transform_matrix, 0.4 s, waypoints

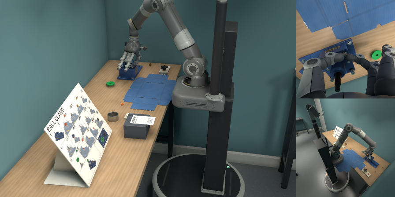R 500 -267 87, 4 11 -99, 37 92 12, 6, tips 0 -17 158, 30 112 168, 0 13 159, -30 107 171. Base. Camera -110 1823 953, 21 -87 -45, -97 -23 -1
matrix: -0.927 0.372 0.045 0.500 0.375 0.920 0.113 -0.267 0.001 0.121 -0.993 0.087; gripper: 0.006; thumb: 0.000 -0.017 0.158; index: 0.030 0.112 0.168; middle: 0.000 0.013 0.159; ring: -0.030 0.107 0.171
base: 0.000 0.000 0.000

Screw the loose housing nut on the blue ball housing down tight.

matrix: -0.837 0.543 0.066 0.501 0.547 0.831 0.101 -0.266 0.000 0.120 -0.993 0.086; gripper: 0.000; thumb: 0.000 0.004 0.144; index: 0.030 0.102 0.173; middle: 0.000 -0.016 0.139; ring: -0.030 0.108 0.170
